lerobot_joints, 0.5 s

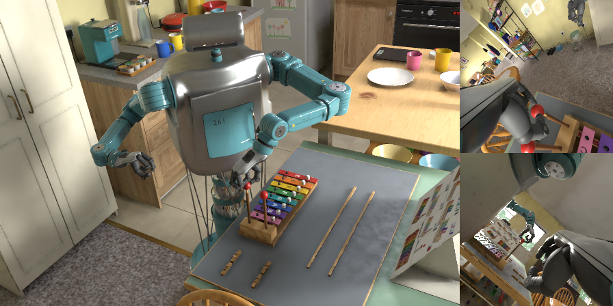R joints -57 4 55 127 137 -78 -96, 159 -322 180, 58 49 -65, 49 42 76, 11, tips 17 28 107, 18 65 108, 6 43 74. L joints 90 18 -86 98 87 -56 -3, 429 -68 212, 0 0 -100, -13 99 0, 11, tips 17 -28 107, 18 -64 108, 7 -44 63. Torso joints 329. Base. Camera 1516 -466 1098, -80 26 -54, 37 93 -9
{"right_j1.pos": -56.7, "right_j2.pos": 4.4, "right_j3.pos": 55.2, "right_j4.pos": 126.7, "right_j5.pos": 137.2, "right_j6.pos": -77.8, "right_j7.pos": -96.1, "right_grip.pos": 12, "right_thumb_x.pos": 17.3, "right_thumb_y.pos": 28.0, "right_thumb_z.pos": 106.6, "right_index_x.pos": 18.0, "right_index_y.pos": 65.3, "right_index_z.pos": 107.9, "right_middle_x.pos": 6.0, "right_middle_y.pos": 43.1, "right_middle_z.pos": 73.9, "left_j1.pos": 90.0, "left_j2.pos": 18.0, "left_j3.pos": -86.2, "left_j4.pos": 98.1, "left_j5.pos": 86.5, "left_j6.pos": -55.6, "left_j7.pos": -3.4, "left_grip.pos": 11, "left_thumb_x.pos": 17.2, "left_thumb_y.pos": -27.9, "left_thumb_z.pos": 107.1, "left_index_x.pos": 17.6, "left_index_y.pos": -63.5, "left_index_z.pos": 108.2, "left_middle_x.pos": 6.7, "left_middle_y.pos": -44.0, "left_middle_z.pos": 63.1, "t1.pos": 328.5, "forward.pos": 0.0, "left.pos": 0.0, "turn_left.pos": 0.0}

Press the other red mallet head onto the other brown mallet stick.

{"right_j1.pos": -56.7, "right_j2.pos": 4.4, "right_j3.pos": 55.2, "right_j4.pos": 126.7, "right_j5.pos": 137.2, "right_j6.pos": -77.8, "right_j7.pos": -96.0, "right_grip.pos": 12, "right_thumb_x.pos": 17.3, "right_thumb_y.pos": 27.3, "right_thumb_z.pos": 106.9, "right_index_x.pos": 18.3, "right_index_y.pos": 65.8, "right_index_z.pos": 107.9, "right_middle_x.pos": 6.0, "right_middle_y.pos": 43.2, "right_middle_z.pos": 74.1, "left_j1.pos": 88.8, "left_j2.pos": 18.0, "left_j3.pos": -86.9, "left_j4.pos": 97.9, "left_j5.pos": 85.4, "left_j6.pos": -54.8, "left_j7.pos": -3.6, "left_grip.pos": 0, "left_thumb_x.pos": 18.2, "left_thumb_y.pos": -37.5, "left_thumb_z.pos": 102.3, "left_index_x.pos": 19.7, "left_index_y.pos": -51.6, "left_index_z.pos": 102.5, "left_middle_x.pos": 6.7, "left_middle_y.pos": -44.1, "left_middle_z.pos": 63.0, "t1.pos": 328.5, "forward.pos": 0.0, "left.pos": 0.1, "turn_left.pos": 0.0}
